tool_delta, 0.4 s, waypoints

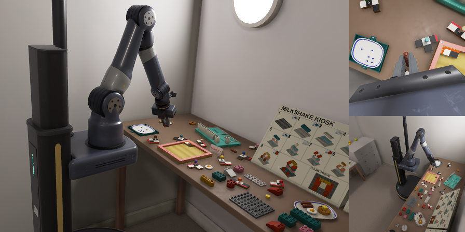R 1 518 1520, 18 88 45, 94 -1 -35, 12. Base. Camera 609, 2 30 95, 100 -8 0

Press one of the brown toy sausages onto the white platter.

R512434512525499452488 B500500500
